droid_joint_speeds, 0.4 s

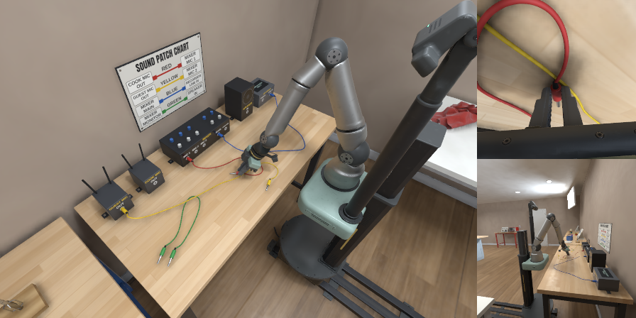R joints 5 25 40 139 43 -12 -61, 403 247 20, 36 34 -87, -70 72 0, 12. Torso joints 504. Base. Camera -26 799 878, 42 -52 -74, -77 -63 1

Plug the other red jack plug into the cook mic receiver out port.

[-0.10, -0.16, -0.12, -0.03, 0.10, 0.18, -0.04, 1.00, 0.000, 0.000, 0.000, 0.000]
